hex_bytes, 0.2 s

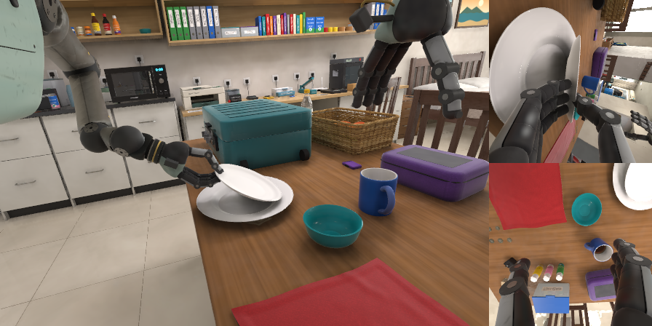R 241 68 401, 0 100 0, -29 0 96, 126, tips 0 -75 145, 23 74 147, 0 74 147, -23 74 147. L -97 254 624, 87 47 10, 47 -88 6, 0, tips 0 8 144, 23 -7 145, 0 -9 144, -23 -8 145. Camera 355, -3 35 94, 100 8 0

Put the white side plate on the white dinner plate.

8008008008008008000008008008008008008008008008008008008008007658269C4803802FFF800800800800800800800800800800800800
